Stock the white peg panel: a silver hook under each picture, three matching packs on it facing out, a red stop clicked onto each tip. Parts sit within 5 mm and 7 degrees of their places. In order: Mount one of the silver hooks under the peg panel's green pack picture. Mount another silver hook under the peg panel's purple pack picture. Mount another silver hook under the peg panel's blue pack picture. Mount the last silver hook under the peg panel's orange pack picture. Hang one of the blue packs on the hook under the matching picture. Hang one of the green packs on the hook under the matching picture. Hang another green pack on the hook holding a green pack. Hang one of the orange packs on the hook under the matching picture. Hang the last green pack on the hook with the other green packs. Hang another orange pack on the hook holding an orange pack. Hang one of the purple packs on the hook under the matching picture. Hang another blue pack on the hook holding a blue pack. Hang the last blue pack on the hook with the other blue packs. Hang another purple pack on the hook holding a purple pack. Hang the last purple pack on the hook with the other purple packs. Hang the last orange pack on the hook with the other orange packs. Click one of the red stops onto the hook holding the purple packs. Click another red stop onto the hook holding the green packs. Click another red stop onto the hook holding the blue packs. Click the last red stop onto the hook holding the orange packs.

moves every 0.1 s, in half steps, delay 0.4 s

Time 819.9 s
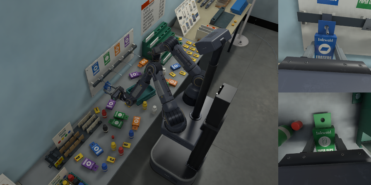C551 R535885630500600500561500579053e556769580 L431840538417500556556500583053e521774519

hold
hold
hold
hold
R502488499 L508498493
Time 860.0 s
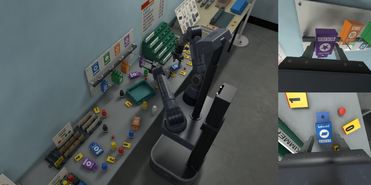C551 R584874638500600500550500414064e596752591 L502839608410476536462505408055e534800534

R500524497 L479496510
R502520499 L472498516e501514504
R500518500 L461498523
R500514500 L457496526
R500512497 L454496526
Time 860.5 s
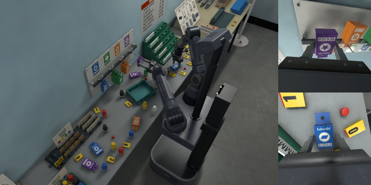C551 R584881638500600500550500414064e594756595 L498839611410476536462504408055e533801534

R500506497 L460496524
R500504497 L469498519
L478500511
L490500503
hold
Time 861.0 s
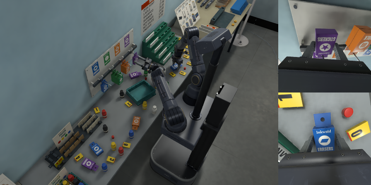C551 R584885638500600500550500414064e593758597 L488839618410476536462504407055e532805534

hold
R502498499500500500486 L502496499500500500510
L502496499500500500509
hold
hold
R500498497
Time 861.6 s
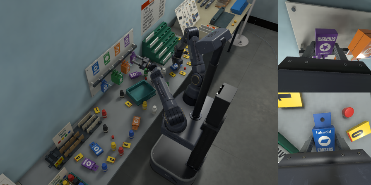C551 R584885638500600500550500414064e593759598 L484839620410476536462504408055e531809534

hold
L502498496
R500492497 L508498491
R500482497 L518498484
R499466496501498502500 L535500473494498500500
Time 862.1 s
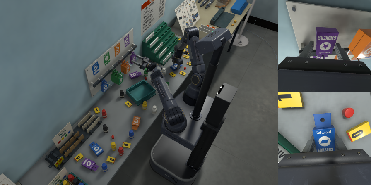C551 R584885638500600500550500414053e593759598 L484839621410476536462504408064e532809535

R495454494500494503500 L546500461485496497500
R487446488501488507500 L538500446473494497500
R476442481499482511500 L524502432465494496500
R467444473499478514500 L507504425461494497500
R460452469500476516500 L496502425461494497500
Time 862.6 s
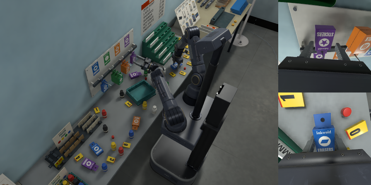C551 R584881638499600500551501414053e594757596 L489840617409478536463501407064e532806534

R456458464502474517500 L490504424461494497500e478442471
R455464462502474517500 L486504425462496496500e478444469
R453468461503476519500 L482504423459498495500
R451470458504476517500 L479504423459498495500
R449472456504476517500 L479504426461500497500
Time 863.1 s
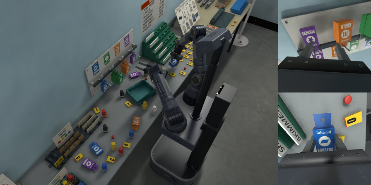C551 R576868632488599499565507425053e602748588 L493840600407492537466473410064e527790529

R448474455504476517500 L477504427461502497500
R448476455506476519500 L476506426459504495500
R451478455506476519500 L477506427462504496500
R450478454506478519500 L476504429462504496500
R450480454506478519500 L474504430461506497500
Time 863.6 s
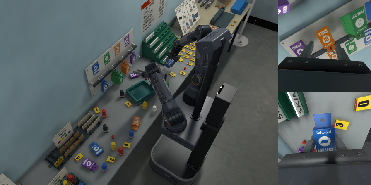C551 R562859621472596498579522443053e609743582 L488842579408510537465441427064e519773517

R449482456508478519500 L474504430462508496500
R451484455510480521500 L474506430462508496500
R450482454511480519500 L476506429462510496500
R448482452511480519500 L473506428462510496500
R448484452513480521500 L473504428464512494500
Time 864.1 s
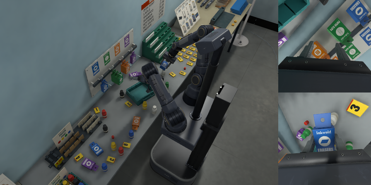C551 R548855610457590496584539462053e613742579 L481844561410526536459421455064e514762505

R453488454514482520500 L473504431464512494500
R453486454514482520500 L473506431464514494500
R450486454516482518500 L473506431465516496500
R451488452517484520500 L474506430465516496500
R451488452518484518500 L473506431465518493500
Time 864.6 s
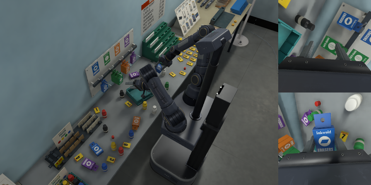C551 R535851598442582497581556482053e615743580 L474845543415541533453413488064e511752489

R454488455518486518500 L473506431465518493500
R450488451520486520500 L471506430466520495500
R450488454521488519500e484550556 L473508431466520495500
R450486454523490517500e464542544 L473506431468522493500
R451486452524490519500e450538537 L471506430468522493500
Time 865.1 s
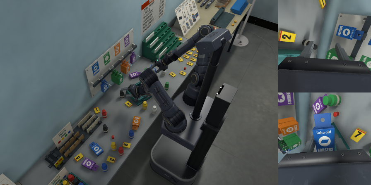C551 R522848586430572499572570504053e617750591 L466847526422555530450417524064e511745472

R454490452524492516500e444538533 L471506430468522493500
R454490452524492516500e431536524 L471508433469524492500
R454492452526494515500e422534517 L471508433471526493500
R453490454527494513500 L471508433471526493500
R454492455526496512500 L471508433472526492500
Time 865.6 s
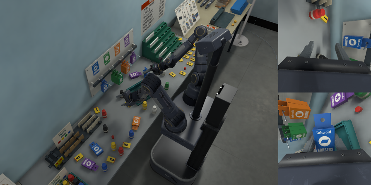C551 R509846575420559506559577525053e608761602 L459849508431568527454431556064e515741458

R454492455529498512500 L471506433471528491500
R457494456528500511500 L473508431474528491500
R457492456529500509500 L472508434474528491500
R455492454529500509500e409524465 L471510430474528491500
R455492457529500509500 L472510434477530491500
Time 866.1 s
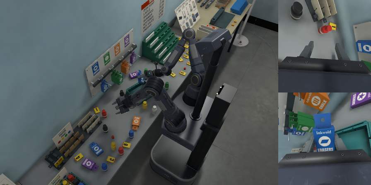C551 R496844563413547515548574546053e586769603 L451852490443579523467452581064e519739453

R455494457529502507500 L471510433477530491500
R455492454529502507500 L471510433478532490500
R455494454529504507500 L472510434478532490500
R457494456530504504500 L472512434480532488500
R457494456530504504500 L472512434480532488500
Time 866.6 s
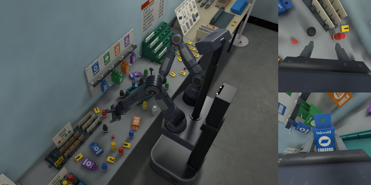C551 R485843553410536525543565563053e567773596 L444854475454587519485472595064e517740454

R456494458530504504500e447520435 L472512434482532489500
R458496460528506502500 L472514437482532489500
R456494461528506502500 L472514437484534487500
R453494461528506502500 L474516438484534487500
R453496461530508501500 L472518437484534487500
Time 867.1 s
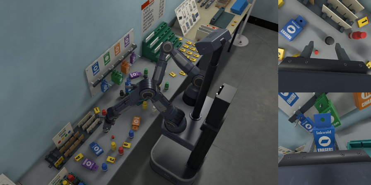C551 R473841541410524536544547577053e548776578 L436858457468594513512491599064e509744453

R453496464528508499500 L474520438487534488500
R451494471528508499500 L474524438488534486500
R451494476527506498500 L476528441488534486500
R458496488527508498500 L481532453490536485500
R466496497527508498500 L486532465491534487500
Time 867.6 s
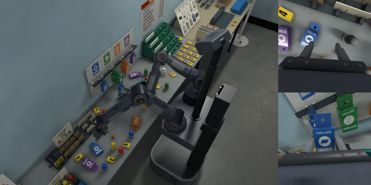C551 R459841530413512548549524584053e536783556 L427863439484598507545501589064e496755449

R477496504521506497500 L493528480494528490500
R487496506514504498500 L499520490495520491500
hold
L503500500499504498500
hold
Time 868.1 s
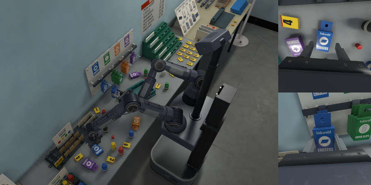C551 R448840527417501555555502583053e532788543 L422872428498600501570501572064e486768445

hold
hold
hold
R504498502
R505498503
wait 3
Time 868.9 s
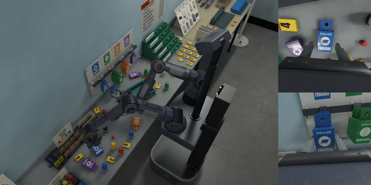C551 R447840528417500556556500583053e531788543 L422873427500600500573500568064e485770445

R495498507 L503504500
R488498510502500499500 L503512500
R486498512e497512508 L504522502
R489498509 L504528502
R488498510 L504530502501498502500
R488496510 L504528502
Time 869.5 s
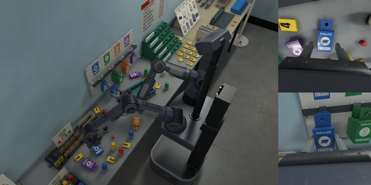C551 R446840529417500556556500583053e531788543 L422874427500600500573500568064e484770445

R483496514 L503524500
R474496519 L501518502498500501500
R468498524 L501514502
R468498524 L503512503
R474498519 L503508500
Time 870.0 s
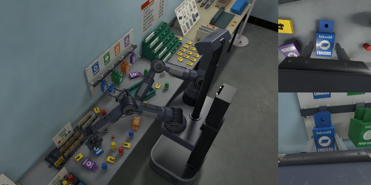C551 R442840531417500556556499583053e531790545 L422881428500600501572500569064e482774445

R480498514 L503504500
R492500507
R500498503
hold
R503496500501500502511 L503496500500500500486
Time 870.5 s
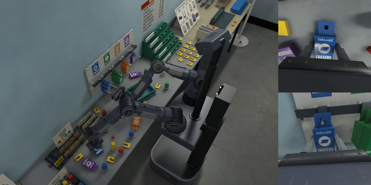C551 R435840537417500556556499583053e530792546 L422885428500600500572500569064e481776445

R503498500
hold
hold
hold
hold
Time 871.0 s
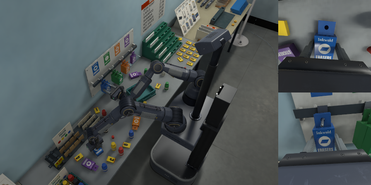C551 R433840537417500556556499583053e530793546 L422885428500600500572500569064e481776445

R506498500
R516498491
R531498484499498498500
R560500475498494494500
R585502477498490489500
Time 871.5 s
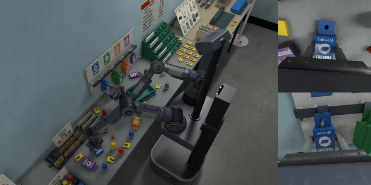C551 R433840537417500556556499583064e530793546 L422885428500600500572500569053e481776445

R596506505500486482500
R593510538500482476500e542438580
R587514568499478472500
R579514580499478472500
R574516589501478470500
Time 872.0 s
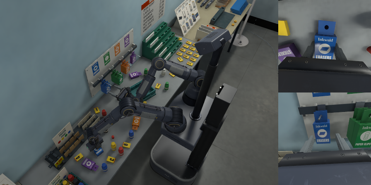C551 R447841533414505551551497586064e533787548 L422885428500600500572500569053e481776445

R568518592500478469500
R562520594498478470500e594454585
R561520595499478472500e599462579
R558522595499478472500
R556522599499476472500
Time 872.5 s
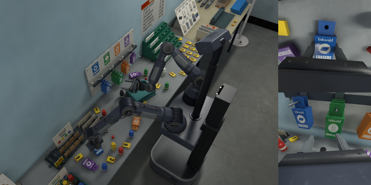C551 R469845553410530532529485595064e553767574 L422885428500600500572500569053e481776445

R552524600498476470500
R548528599498478470500
R545532599499478472500
R542534598499478472500
R539542598499478472500
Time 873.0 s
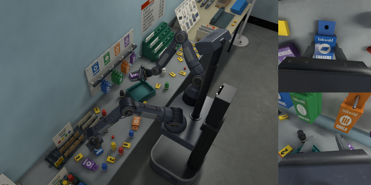C551 R484851579416553513504482598064e578759591 L422885428500600500572500569053e481776445

R532548593498476470500
R519558578498476470500
R506558556499478472500
R496548530499482477500e453534506
R494532508500488484500e458520497
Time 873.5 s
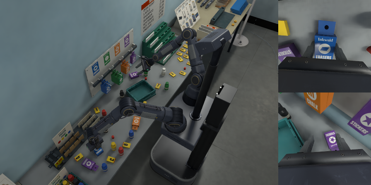C551 R494861604432573497480485597064e591765602 L422885428500600500572500569053e481776445

R496516498501494492500e473510497 L502498499
hold
hold
R502498499500500500500
hold
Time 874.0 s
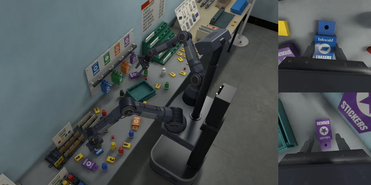C551 R493872612447584488464491593064e583773605 L422885428500600500572500569053e481776445

R500500500
R496510498
R489522496
R484532493
R479536491
R481534493
R485526495
